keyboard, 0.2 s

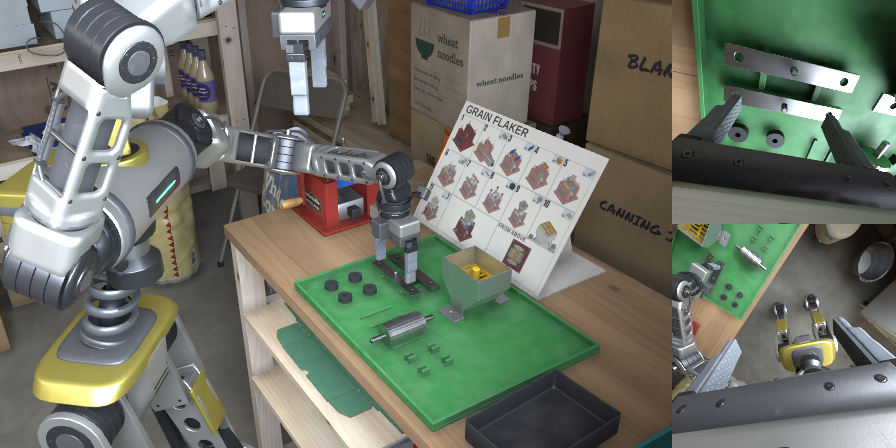R -50 311 968, 0 100 0, -18 0 -98, 110. L 83 764 1230, 0 100 0, 49 0 -87, 96. Base. Camera 817, -2 48 88, 100 5 0

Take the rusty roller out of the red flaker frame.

L> a4 r34 w10 e3
